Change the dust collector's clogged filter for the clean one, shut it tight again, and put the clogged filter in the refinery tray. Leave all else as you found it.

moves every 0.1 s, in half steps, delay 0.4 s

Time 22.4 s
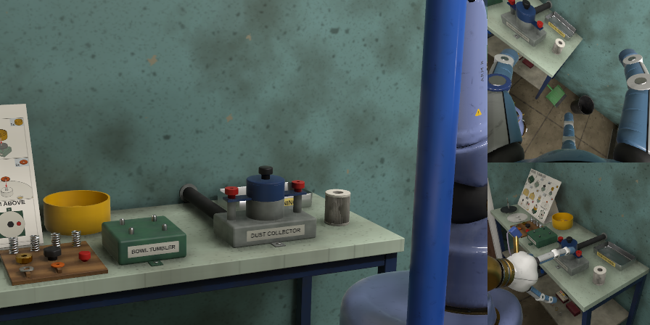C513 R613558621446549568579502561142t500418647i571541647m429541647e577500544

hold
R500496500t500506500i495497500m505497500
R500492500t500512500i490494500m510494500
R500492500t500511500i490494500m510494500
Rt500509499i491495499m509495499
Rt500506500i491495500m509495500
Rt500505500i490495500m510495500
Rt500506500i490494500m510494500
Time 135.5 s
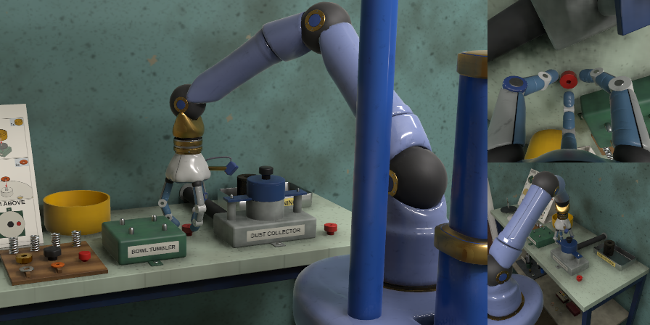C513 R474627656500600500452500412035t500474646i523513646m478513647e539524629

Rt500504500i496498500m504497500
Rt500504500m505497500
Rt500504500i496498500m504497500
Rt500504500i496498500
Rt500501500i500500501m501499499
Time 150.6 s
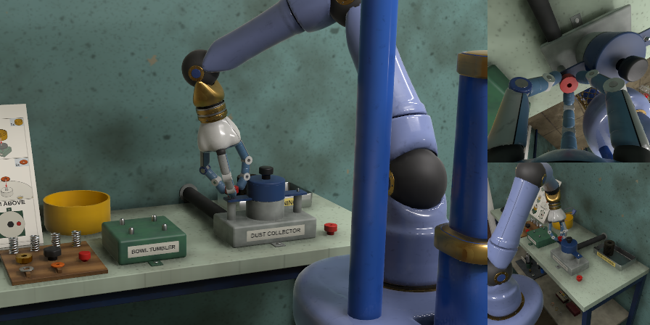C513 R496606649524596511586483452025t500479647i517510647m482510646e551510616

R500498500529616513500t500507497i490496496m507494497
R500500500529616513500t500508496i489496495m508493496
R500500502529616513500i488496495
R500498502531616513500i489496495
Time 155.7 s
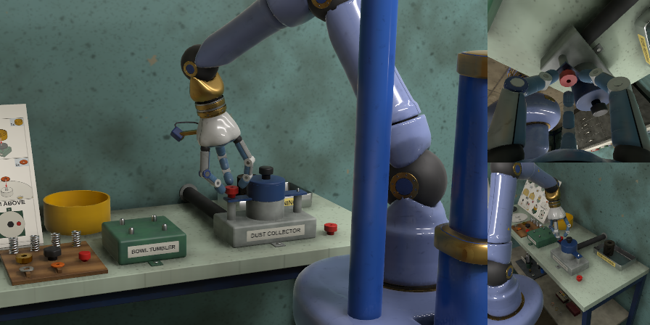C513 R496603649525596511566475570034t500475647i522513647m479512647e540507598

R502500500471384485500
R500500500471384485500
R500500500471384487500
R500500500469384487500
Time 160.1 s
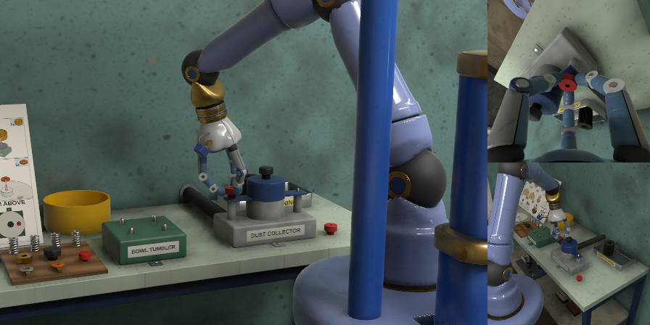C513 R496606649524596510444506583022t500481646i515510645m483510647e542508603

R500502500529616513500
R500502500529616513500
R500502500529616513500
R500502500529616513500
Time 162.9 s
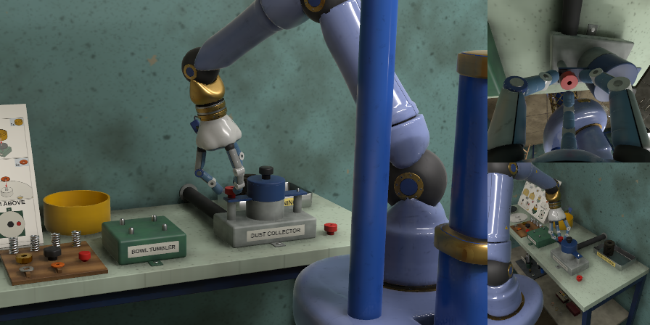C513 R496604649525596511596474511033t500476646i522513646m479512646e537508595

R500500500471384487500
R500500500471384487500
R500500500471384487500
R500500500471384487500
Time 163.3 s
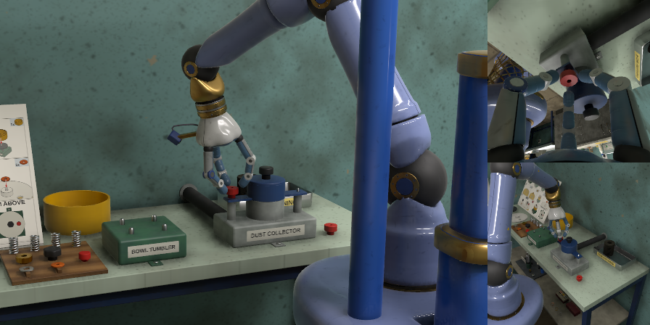C513 R496603649525596511549478584033t500476646i522513646m479512646e539507597

R500498500471384487500
R500498500471384485500
R500500500471384485500
R500502500471384485500
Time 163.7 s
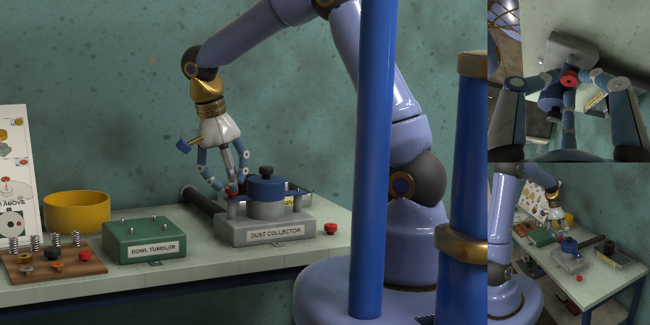C513 R496603649525596511466498594033t500475646i522513646m479512646e541507600

R502500500471384487500
R500500500471384487500
R500500500471384485500
R500500500471384485500
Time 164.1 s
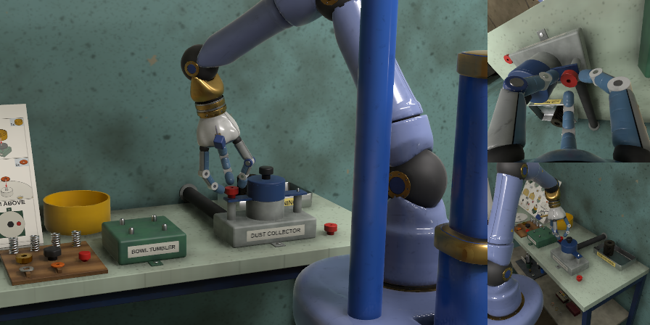C513 R496603649525596511408520533033t500475646i522513646m479512646e543507603

R500498500471384487500
R502498500471384487500
R500500500471384485500
R500502500471384485500
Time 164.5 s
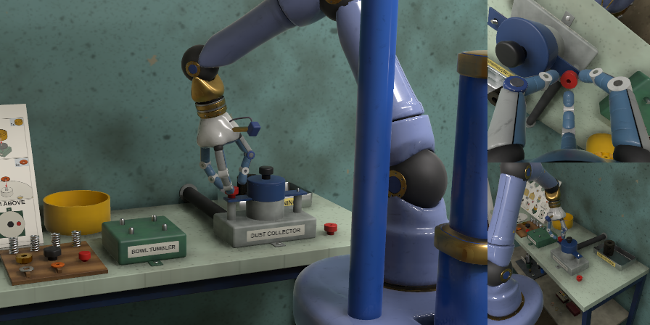C513 R496603649525596511419526448033t500475646i522513646m479512646e545508606

R502504500471384487500
R502508502471384487500
R502512502471384487500
R502514500475396488500t500502500i498498500m502499500
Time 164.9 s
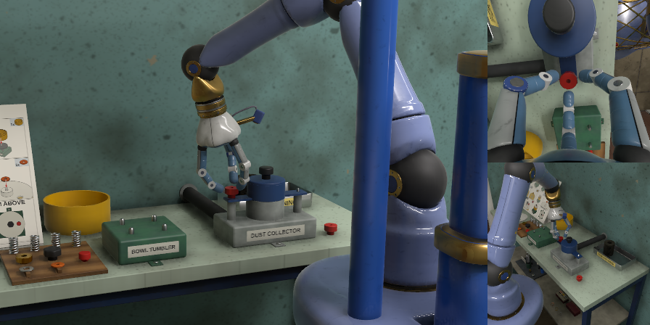C513 R496603649525596510491513401033t500475646i522513646m479512646e547508609

R502508500485438493500t500504500i496498500m504498500
R502502500494478497500i496498500
Rt500504500i496498500m504498500
Rt500499501i499499500m501500500
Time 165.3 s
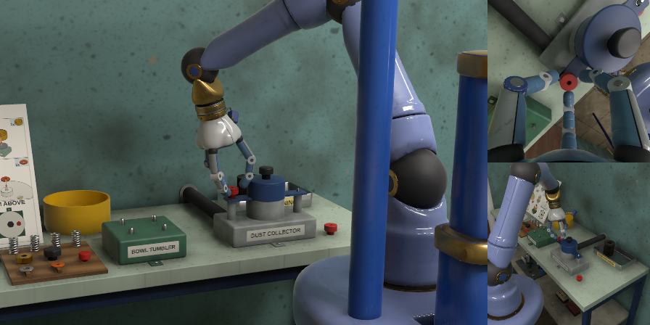C513 R496605649525596510570490429033t500475646i522513646m479512646e549509613

Rt500503499i496497498m504498498
Rt500506497i492495496m508495496
Rt500508496i490494495m510494495
R500500500502512502500
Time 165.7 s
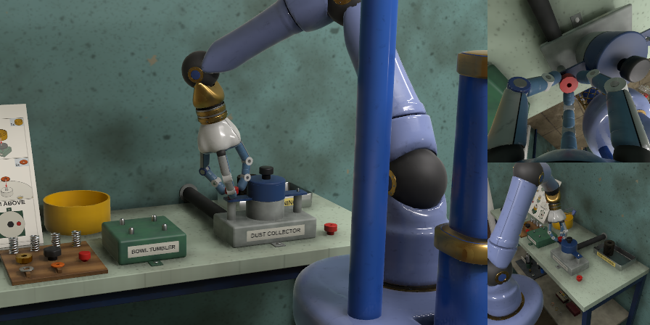C513 R497606649525596510586483452025t500479646i518510647m482510647e549510614

R500498500513552507500
R500498500523594510500m508494496
R500498500529612513500
R500498502529616513500
R500498502529616513500
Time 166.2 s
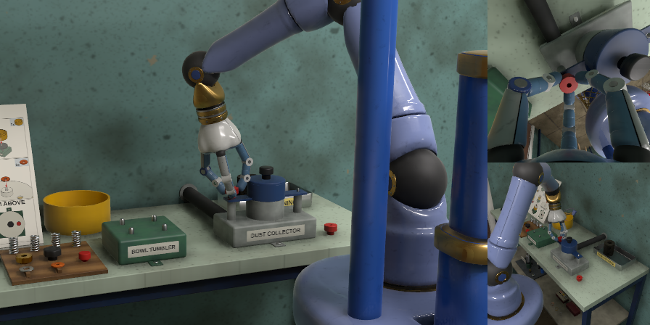C513 R497606649524596510582485445022t500480645i517509646m484510646e549510614

R500500502529616513500i490497495m507493496
R500500500531616513500
R500500500531618513500i491498496m506492496
R500500502529616513500
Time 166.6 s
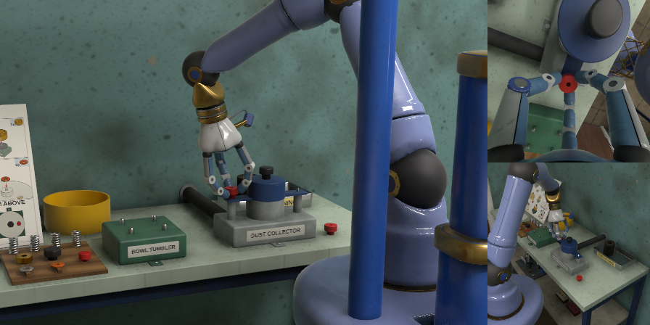C513 R496606649524596510515506401022t500480646i517508646m485510645e547509611

R502498502529616513500
R502498502529616513500
R502500500529616513500i494497498m507491496
R502500500531616513500
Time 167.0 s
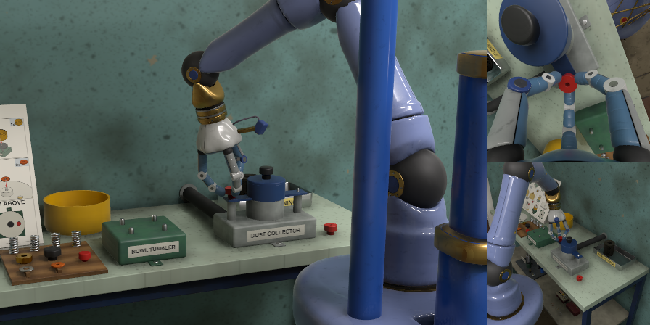C513 R496606649525596510435524428022t500479646i516509645m484510645e545508607

R502500500531618513500
R502500500529616513500
R502500500529616513500
R502502500529616513500
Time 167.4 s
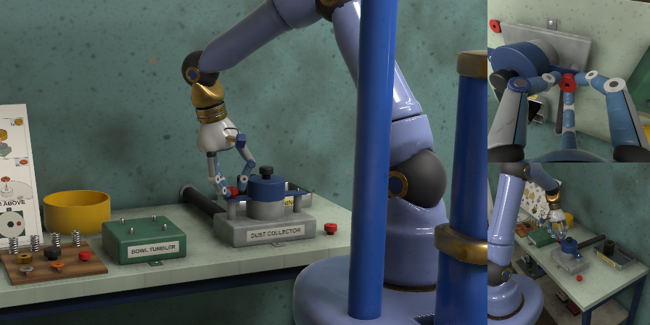C513 R496606649524596510403524508022t500480646i515509644m483510646e543508605

R502502498529616513500
R502502498529616513500
R502500498529616513500i495495498m509491494
R500500498529616513500
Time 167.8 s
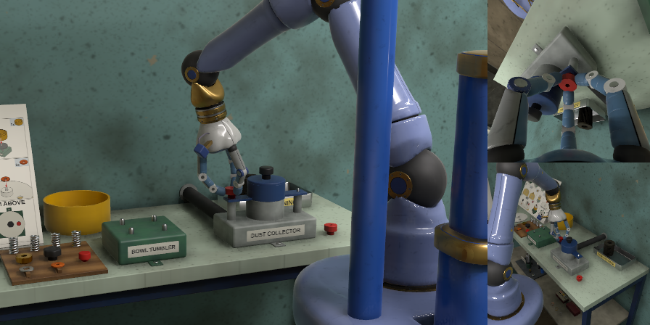C513 R496606649525596510444505583022t500481645i515510645m483510646e541508602

R500502498529618513500
R500502498529618513500
R500502500529616513500
R500502500529616513500
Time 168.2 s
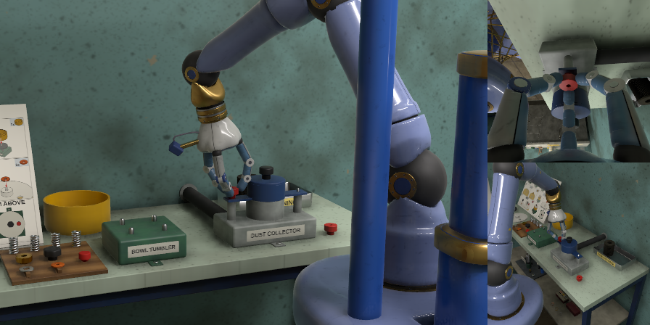C513 R496606649524596510527483595022t500482644i516510646m483510646e539508599

R500502500529616511500t500504499i492494496
R500502500529616511500e482506478
R500502500527606510500
R498504500518564506500
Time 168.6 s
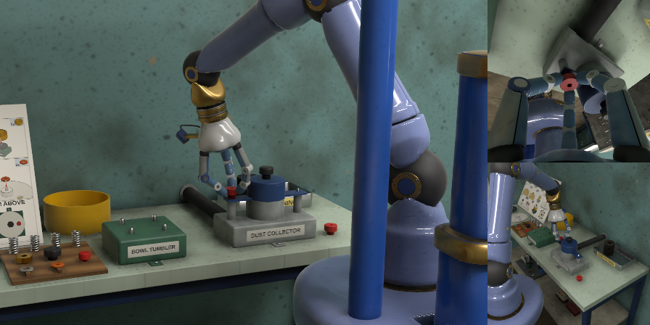C513 R497606649524597510590474536022t500482644i517510646m484511646e538508596

Rt500506498i490497496m505490496
hold
R500502502500500500500
Rt500504499i493498497m504494498
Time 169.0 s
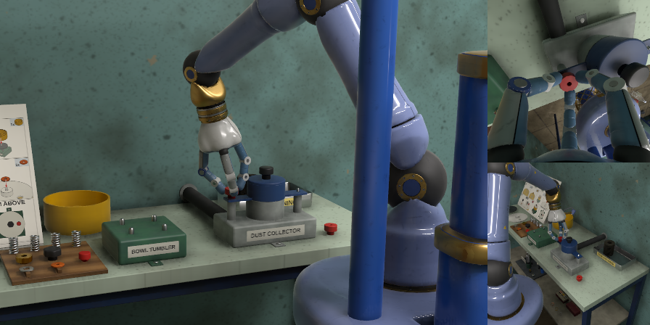C513 R497606649524597510589482457022t500481645i518509646m486511645e535509592

Rt500501499i498499499m501498499
Rt500499500i501500500m499500500
Rt500498500i501500500m499500500
R500502500t500498500i502501500m498500500
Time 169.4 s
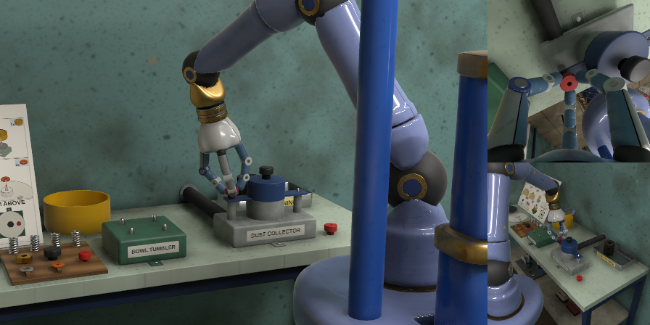C513 R497606649524596510587483453022t500481645i518509646m486511645e534509592

hold
R500500500498492498500
R500494500490462495500
R498488500483430492500
R498486500481416492500
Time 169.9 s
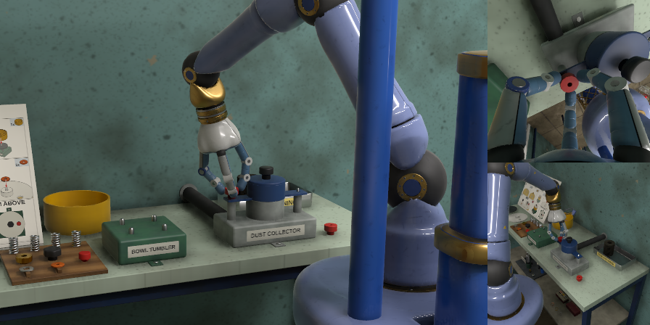C513 R496606649525596510587483453027t500479645i520510647m484513645e534509592

R500490500478414494500t500499501i501501500m498500501
R504496500475414506500t500498501m497500501
R506504503474414520500t500498501i501502500m496500501
R508510503475414528500t500498501i500501500
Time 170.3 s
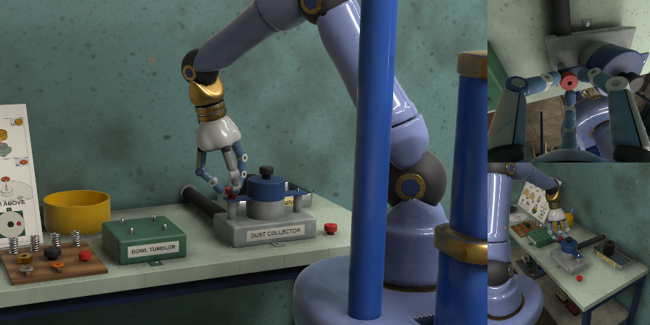C513 R496605649525596510596477488028t500478645i521511647m483512645e535509593

R506512503481420528500t500502501i496499500m501499501
R504508502490452517500t500504500i495498500m503498501
R502502502495484506500t500505500i495497500
R500500500498498502500t500501499i498499499m501499499
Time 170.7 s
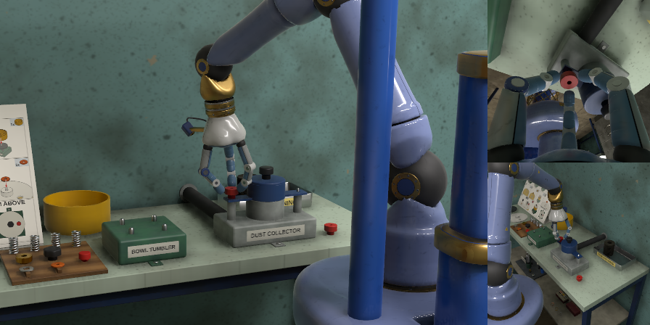C513 R496605649511599505585487551032t500476646i522512647m480512646e542506595

Rt500508497i490494495m509494495
Rt500516492i480488488m520488488
Rt500523488i473484481m527485482
Rt500519490i477487485m522488486
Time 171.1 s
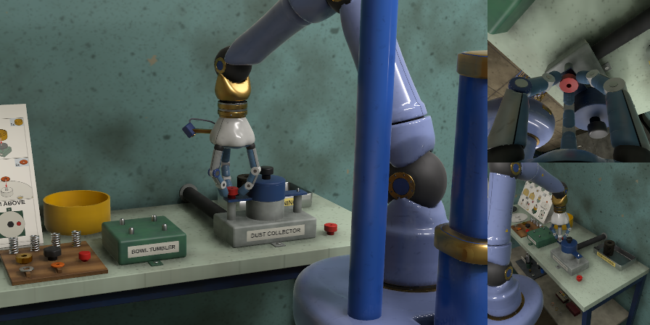C513 R497606649500600500567500574025t500480647i518510647m482511647e547505597

R500498500500508500500t500515493i482490489m517490490
R500498500500542500500
R502498500500576500500i481490489
R500498500500588500500
R500498500500584500500t500514493i479494489m515486490
